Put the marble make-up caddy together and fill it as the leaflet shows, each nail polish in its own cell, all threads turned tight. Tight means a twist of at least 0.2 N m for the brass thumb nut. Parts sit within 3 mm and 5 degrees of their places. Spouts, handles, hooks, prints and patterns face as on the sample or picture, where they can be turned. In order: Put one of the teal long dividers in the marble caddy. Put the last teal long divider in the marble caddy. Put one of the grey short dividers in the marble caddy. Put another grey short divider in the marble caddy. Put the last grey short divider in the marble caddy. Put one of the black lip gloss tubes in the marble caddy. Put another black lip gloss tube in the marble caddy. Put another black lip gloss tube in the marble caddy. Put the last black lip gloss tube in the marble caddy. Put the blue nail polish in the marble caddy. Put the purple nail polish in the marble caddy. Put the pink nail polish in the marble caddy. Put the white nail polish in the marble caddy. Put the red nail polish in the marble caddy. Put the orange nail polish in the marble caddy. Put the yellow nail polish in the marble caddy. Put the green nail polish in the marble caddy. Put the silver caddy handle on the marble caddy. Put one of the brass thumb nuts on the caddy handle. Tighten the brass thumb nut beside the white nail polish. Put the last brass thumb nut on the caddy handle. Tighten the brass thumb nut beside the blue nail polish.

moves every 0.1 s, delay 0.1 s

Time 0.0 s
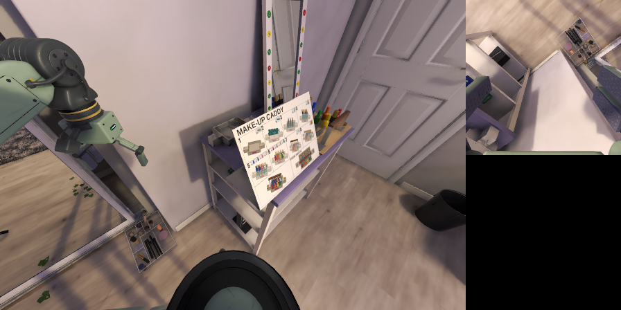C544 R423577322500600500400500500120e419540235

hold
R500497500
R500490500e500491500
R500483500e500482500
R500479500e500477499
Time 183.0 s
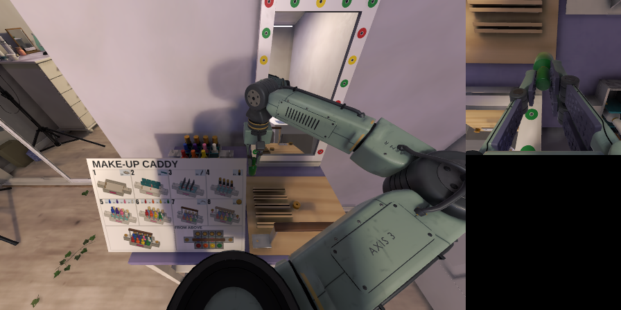C544 R517603354501600499400500499016e578550285

R449494529e467492544
R449495528e465495542
R448494529e462495541
R451495527e462496536
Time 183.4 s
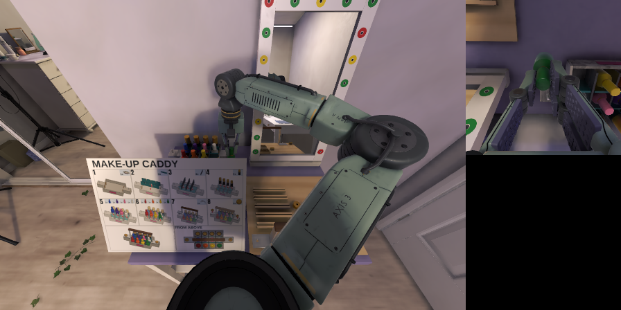C544 R496600365500600499400500499016e565546303

R458496524
R470497518
R481498511
R491499505
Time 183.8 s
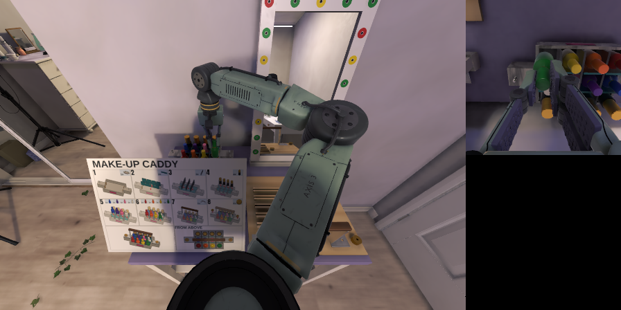C544 R480599374500600500400500499016e550545316

hold
hold
hold
R500505500501500499500
R500512500501500497500
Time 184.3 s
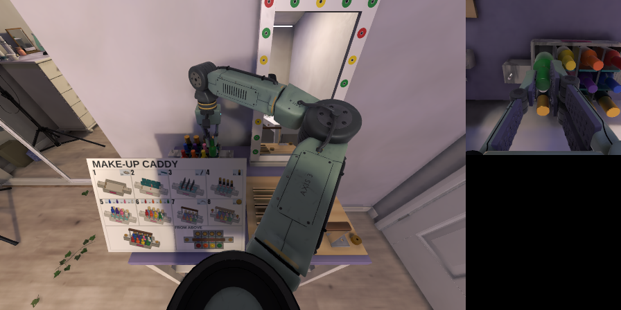C544 R478599375500600500400500499016e548545318

R500521500
R499526500e501508503
R500528500e503509502
R500525500
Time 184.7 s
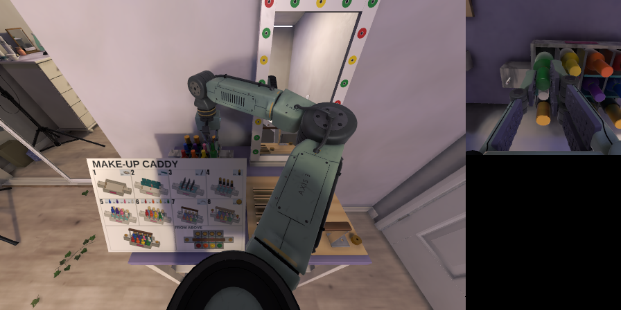C544 R478606375503600501400503499016e548548319

R500517500
R500510500
R500504500
hold
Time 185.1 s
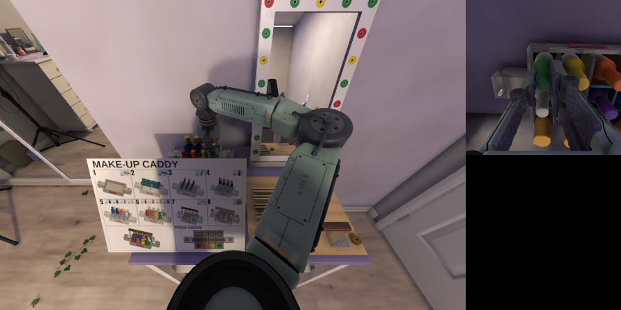C544 R478614375503600501400503499016e549551319

R500500500
hold
R500500500500500500517
hold
hold
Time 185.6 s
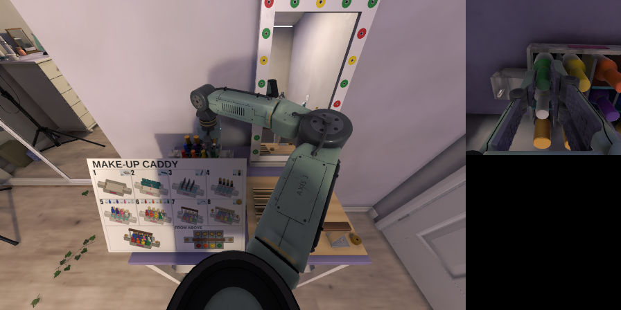C544 R478614375503600501400503499018e549552320

hold
hold
hold
hold
Re502511502
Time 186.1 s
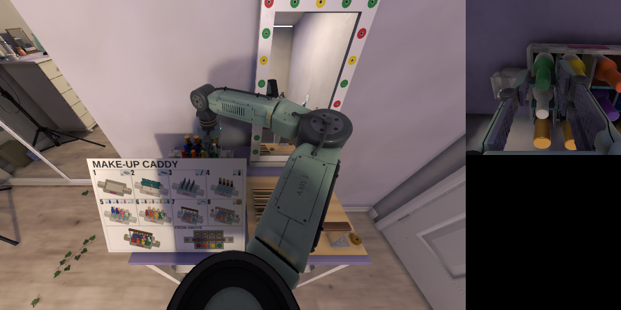C544 R478614375503600501400503499033e549552320

Re503523505
Re504530506
Re501530507
R500499500e500528506
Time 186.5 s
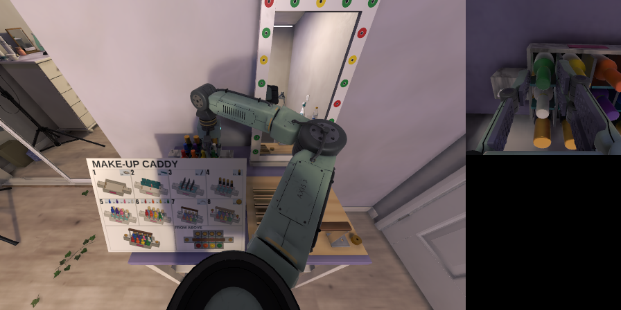C544 R478614375503600501400503499033e550559321

R500494500e498515504
R501487500
R504474498500502500500e501483496
R510464496500504500500e505473491
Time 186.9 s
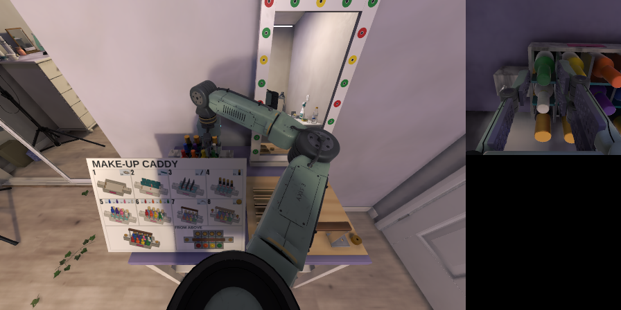C544 R478611375503600501400503499033e550565323

R525464492500510500500e514474484
R539472488500515500500
R547486485500518500500
R550494483500519500500
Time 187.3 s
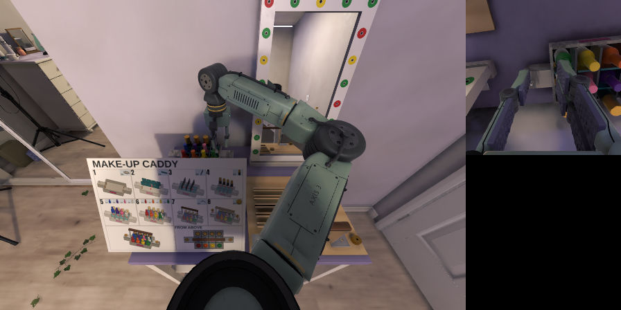C544 R490598371503600501401502515033e555557317

R550500481499520501500e534501466
R547501480499519501500e531501465
R544500477500519500500e529501463
R541500474500519500500e526500462
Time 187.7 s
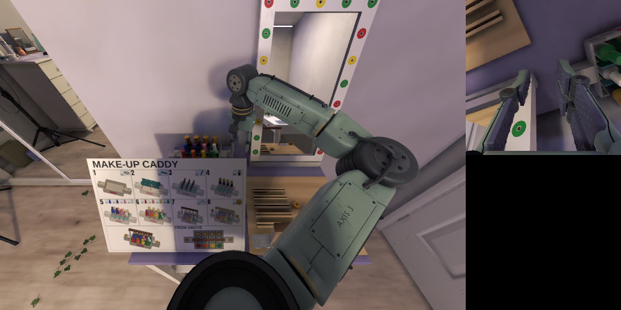C544 R510597363502600500409501541033e569557303

R538500471499520500500e524499460
R535500467499520500500
R531500463500520500500
R529500459500519500500
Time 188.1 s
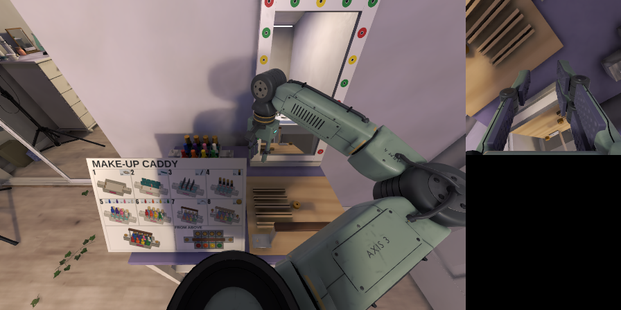C544 R525597351501600500424501565033e580557286

R525500456499519500500e517501450
R524501453499520501500e514501446
R522500453500520500500e510500445
R522500452499519500500e507502444
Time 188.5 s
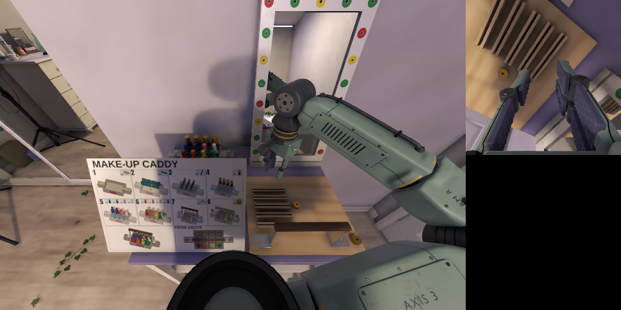C544 R536597333501600501445500583033e587558265

R522500451499519500500e503502442
R522500451499520501500
R521500452500520501500
R521500453500519501500
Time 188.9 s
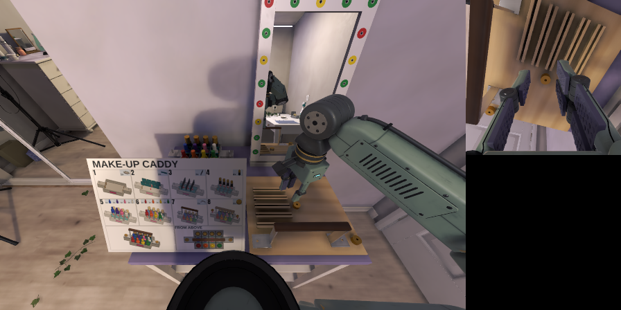C544 R545597313500600501470500595033e589560241

R520500455499518500500
R518500461499516500500e486506451
R514500471499512500500e486500461
R509500482499507500500e488493473
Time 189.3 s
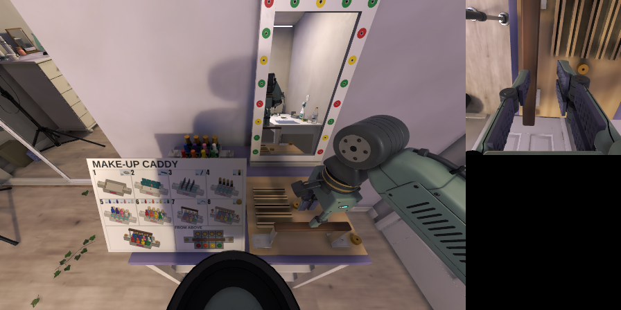C544 R553597296500600501494499600033e585564217

R504500492499503500500
hold
hold
R500500500
R500501500
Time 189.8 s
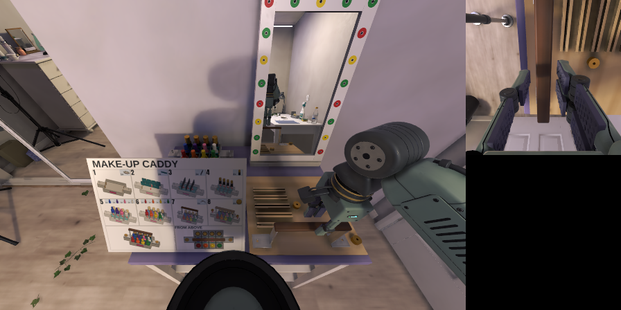C544 R554597292500600500498500600033e582562210

R500504500
R501507500
R501513500
R501516500
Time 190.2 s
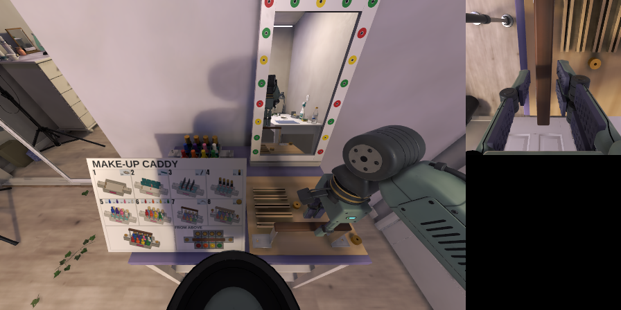C544 R554599292500600500498500600033e582563210

R500515500
R500510500
R500505501
hold
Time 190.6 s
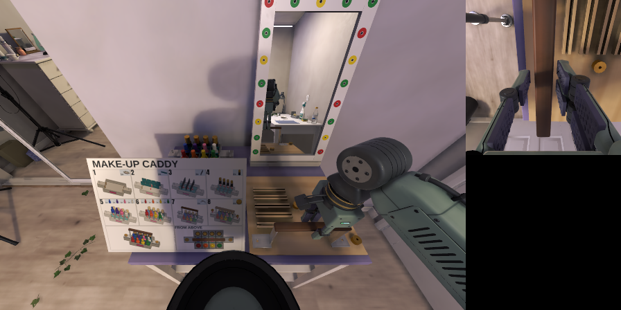C544 R555605292500600500498500600033e582566210

hold
hold
R500500500500500500481
hold
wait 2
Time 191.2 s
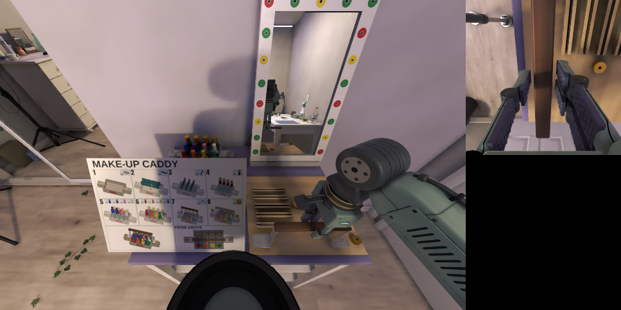C544 R555605293500600500498500600029e582567210

hold
hold
R500500499500500500492
hold
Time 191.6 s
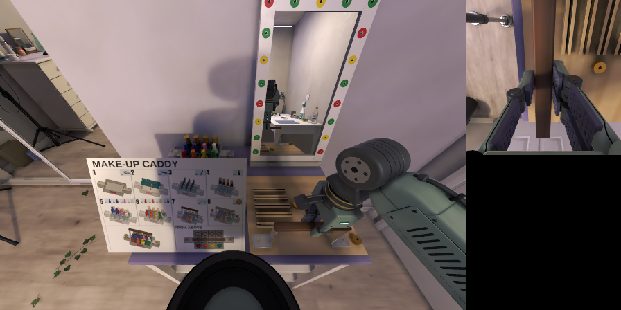C544 R555605293500600500498500600021e582567210

R500496500
R500490501
R500481506e498476505
R500472514e496460511
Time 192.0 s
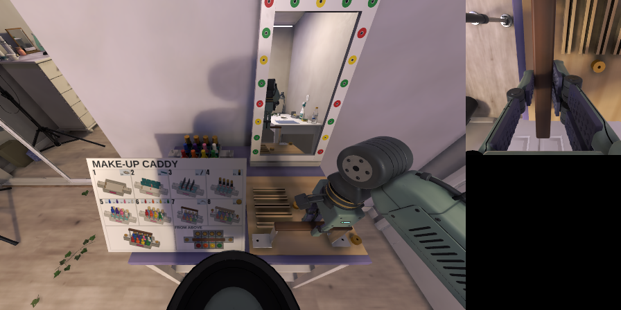C544 R554603293500600500498500600021e582566210

R499470528e501459526
R499479544e508470544
R499488554e511478555
R499493558e509483557
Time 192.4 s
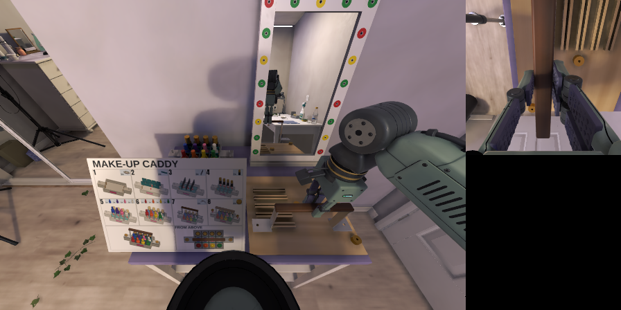C544 R554593303500600500498500600021e583551220

R498494557e505487555
R496494558501501500500e504495559
R490495556e501498559
R482494554
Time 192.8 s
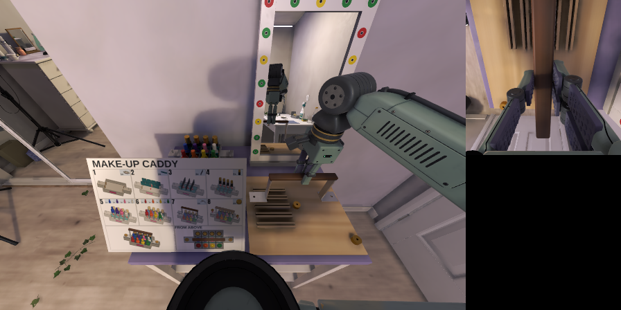C544 R553590327500600499499501600021e585546244

R473493549
R464493544
R456494535
R450494527e481486541
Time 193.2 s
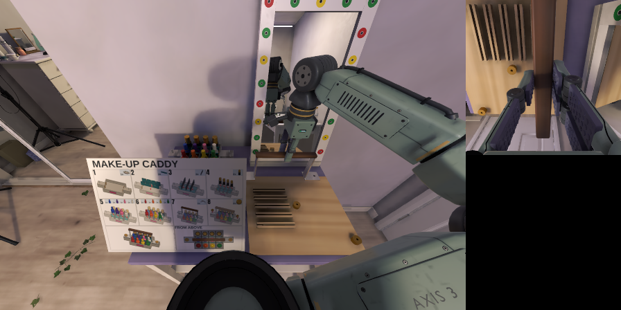C544 R543587347500600499499501600021e582543267

R447494519501501500500e482492538
R444494513
R443494510
R443494509e479503540
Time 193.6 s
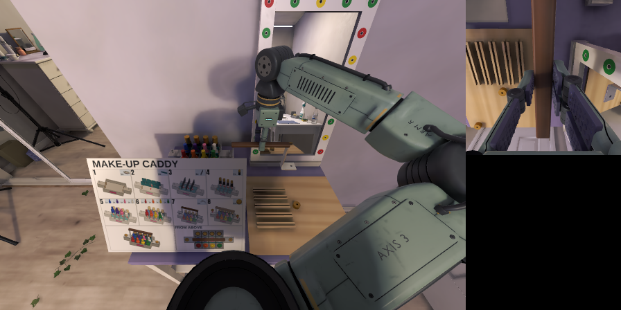C544 R522585355500600500500500600021e574539283

R444494509e477505541
R443495510e471499539
R444494511e466491534
R446494514e463491532
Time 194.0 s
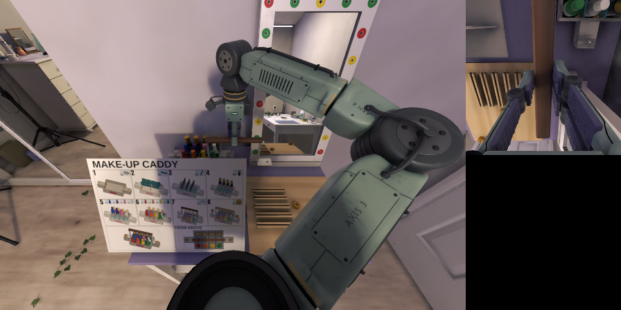C544 R498583359500600500500500600021e564539299

R448494521
R453494529
R456494537
R463496542
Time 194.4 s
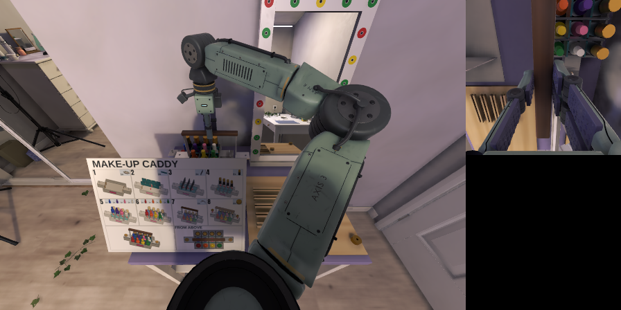C544 R477580367500600500500500600021e547536313

R470505541
R478519535e469511520
R487526523e484511512
R495523511
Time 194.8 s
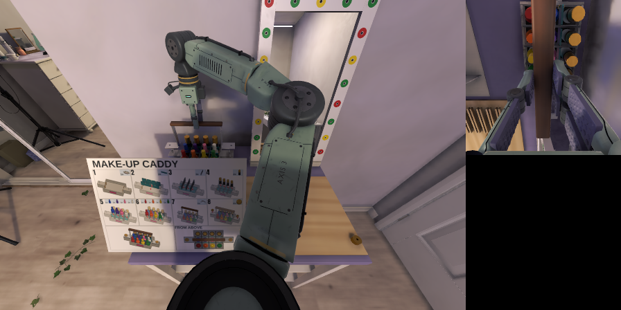C544 R464583383500600499500501600021e530540324

R500514504501501500500
hold
R501501500500500500500
hold
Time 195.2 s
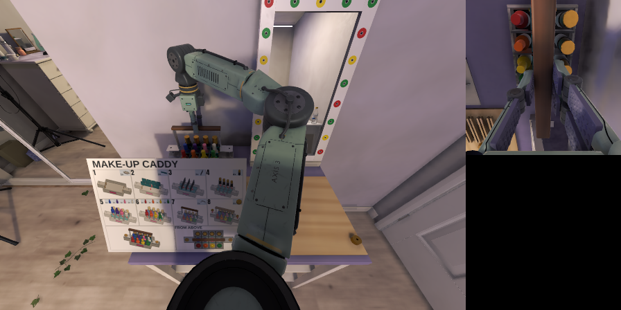C544 R462589386500600500501500600021e529542326

hold
R500502500
R501505500
R501507500
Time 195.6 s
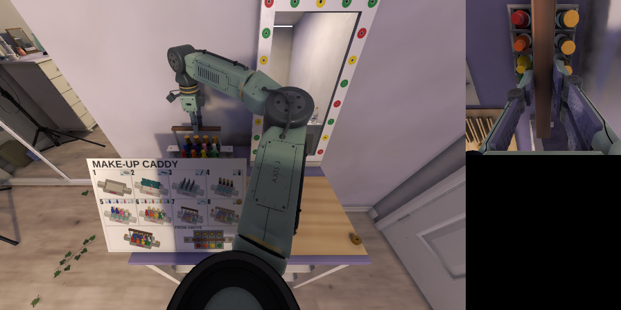C544 R462590386500600500501500600021e529543326

R501508500
R500509500
R500510500
R500509500
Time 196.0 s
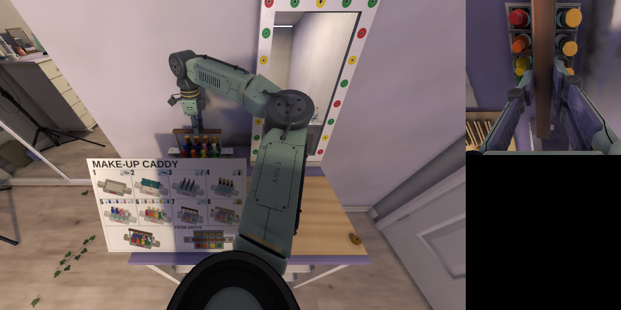C544 R462594386500600500501500600021e530544326

R500508500
R500505500
hold
hold
